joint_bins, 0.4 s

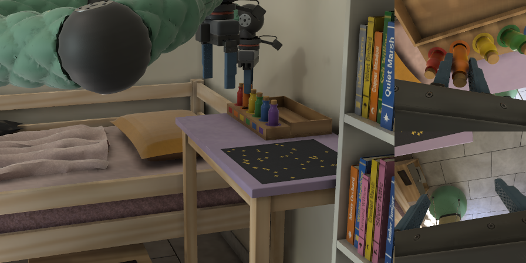R joints 101 64 -87 118 -80 98 -125, 663 -330 1016, 0 0 -100, 0 -100 0, 110. L joints 92 29 -94 72 93 -87 10, 960 151 876, 0 0 -100, -55 -83 0, 26. Torso joints 548. Base. Camera 194 -1469 1249, 33 90 -27, 94 -35 -1

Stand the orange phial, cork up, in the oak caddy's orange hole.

128 128 128 128 128 128 128 255 122 128 128 127 124 132 128 38 128 128 128 128
